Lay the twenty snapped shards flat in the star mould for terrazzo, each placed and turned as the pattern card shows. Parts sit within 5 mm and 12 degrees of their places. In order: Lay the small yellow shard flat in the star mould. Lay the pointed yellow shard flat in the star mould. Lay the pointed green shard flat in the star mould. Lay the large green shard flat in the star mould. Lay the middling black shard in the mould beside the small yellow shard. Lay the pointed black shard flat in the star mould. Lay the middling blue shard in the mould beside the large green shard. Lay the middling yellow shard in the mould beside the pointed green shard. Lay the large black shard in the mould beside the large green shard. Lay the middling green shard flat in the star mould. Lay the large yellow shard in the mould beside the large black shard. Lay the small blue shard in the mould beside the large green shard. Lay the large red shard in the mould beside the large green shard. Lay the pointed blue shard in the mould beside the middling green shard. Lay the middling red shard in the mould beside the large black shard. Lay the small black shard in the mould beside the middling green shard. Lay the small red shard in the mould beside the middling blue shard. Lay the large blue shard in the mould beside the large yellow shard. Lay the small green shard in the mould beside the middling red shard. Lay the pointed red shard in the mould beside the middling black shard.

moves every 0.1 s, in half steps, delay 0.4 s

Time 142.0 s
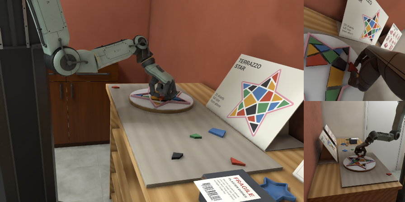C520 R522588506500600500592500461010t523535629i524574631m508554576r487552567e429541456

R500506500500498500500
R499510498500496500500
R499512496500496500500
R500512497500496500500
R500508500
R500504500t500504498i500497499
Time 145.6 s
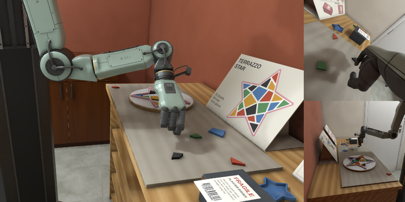C520 R527587420500600501518501402015t522532629i523580631m508553589r487548579e431542443

R502510493
hold
hold
hold
hold
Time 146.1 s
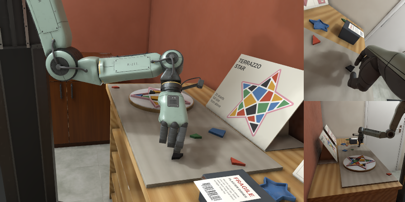C520 R527592406500600500500500400015t522532629i523580631m508553589r487548579e437540440

R504510492500498500500
R511520484
R512524486501498502500
R508522491
R504516495
R500508497t500502500i500498500
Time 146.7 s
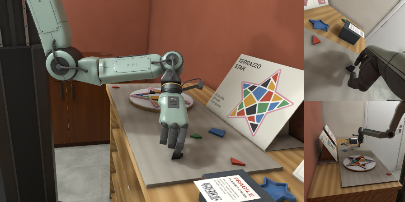C520 R528593405500600499501499400015t522532629i523580631m508553589r487548579e437540440

R500502500t500505500i501494500
hold
Ri501494500
Rt500498499i500499499
R500502500t500500498i500497498m500500499r500500499
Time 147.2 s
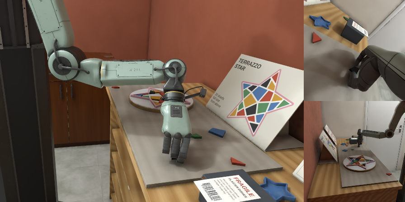C520 R530598403499600500501500400015t522533629i523579631m508553589r487548579e439540439

R500500500t500503497i500496497m500499496r500500496
R500492500
R500484500t501504499i501495498m500500496r500500496
R500474503500498500500t500503499m500500496r500500497
R498464507500494500500m500500496r500500497
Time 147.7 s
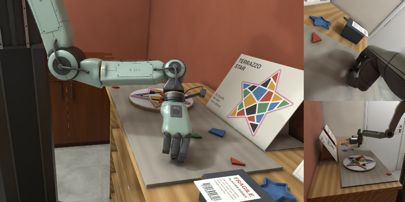C520 R530598403499600500501500400010t522534629i524574631m508553589r487548579e439540439

R494460519500484500500m500500496r500501497
R491460534500472500500
R486466555500456500500m500500496r500501497
R483474575500440500500
R478488588500430500500m500501497r500501497
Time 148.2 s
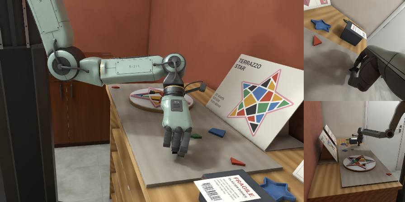C520 R530593403500600500503500400009t523536629i524575631m508552583r487548574e439540439

R477496594502424499500
R477500597503420500500
R478502598503420500500m500501499r499501499
R478502598503422500500
R477502597503422500500
